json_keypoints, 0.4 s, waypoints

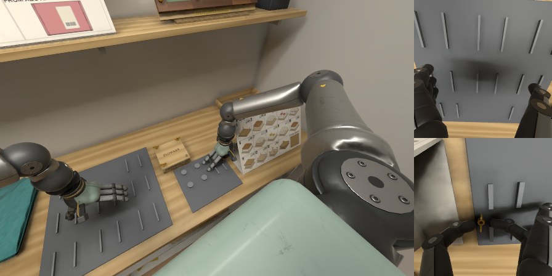R 442 -362 16, 0 0 -100, 6 100 0, 25, tips 0 -22 129, 23 100 131, 0 20 131, -23 103 129. L 491 184 106, 0 1 -100, 12 99 1, 126, tips 0 92 134, 23 -90 136, 0 -90 136, -23 -90 137. Base. Head -34 49. Camera 120 -45 695, 54 -37 -75, -56 -83 0
{"right": {"points": [441.6, -361.9, 135.5, 440.4, -383.8, 15.4, 443.0, -339.2, 15.6], "thumb": [0.0, -22.2, 129.5], "index": [23.0, 100.4, 131.2], "middle": [0.0, 20.2, 130.9], "ring": [-23.0, 102.8, 129.0]}, "left": {"points": [490.7, 182.7, 226.1, 499.0, 256.2, 106.7, 482.1, 111.1, 105.5], "thumb": [0.0, 91.6, 134.1], "index": [23.0, -89.9, 136.5], "middle": [0.0, -89.7, 136.4], "ring": [-23.0, -90.3, 136.5]}, "base": [0.0, 0.0, 0.000], "head": [-0.593, 0.850]}

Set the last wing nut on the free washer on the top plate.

{"right": {"points": [441.1, -361.5, 136.3, 441.0, -376.8, 16.3, 442.5, -345.3, 16.4], "thumb": [0.0, -15.8, 129.4], "index": [23.0, 102.9, 128.8], "middle": [0.0, 12.5, 130.9], "ring": [-23.0, 102.5, 129.2]}, "left": {"points": [491.1, 183.4, 225.9, 498.9, 257.1, 106.5, 482.4, 111.9, 105.3], "thumb": [0.0, 91.0, 134.9], "index": [23.0, -89.4, 136.9], "middle": [0.0, -90.1, 136.6], "ring": [-23.0, -89.8, 136.1]}, "base": [-0.1, -0.3, 0.000], "head": [-0.591, 0.850]}
